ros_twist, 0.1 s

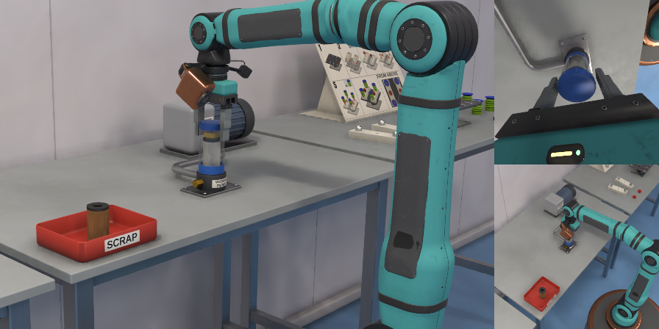R 590 65 133, 1 0 -100, -99 -15 -1, 68. Camera -866 1120 530, 76 -60 -25, -62 -79 2

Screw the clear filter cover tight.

twist: {linear: {x: 0.000, y: 0.000, z: 0.000}, angular: {x: -0.03, y: 0.02, z: -0.61}}
gripper: {position: 0.050}
